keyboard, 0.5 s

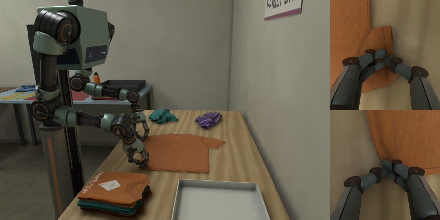R -119 546 1032, 26 91 33, 96 -22 -15, 0, tips 0 -1 141, 12 0 143, -12 5 145. L -144 546 1330, 17 94 -29, -97 22 15, 0, tips 0 5 143, 12 -6 145, -12 -6 145. Base. Camera 565, -1 28 96, 100 3 0

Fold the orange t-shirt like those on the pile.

R> d1 r11 thumb 0 -11 8 index 0 10 6 middle 0 10 6 L> d2 r19 s1 thumb 0 12 9 index 0 -10 6 middle 0 -10 6
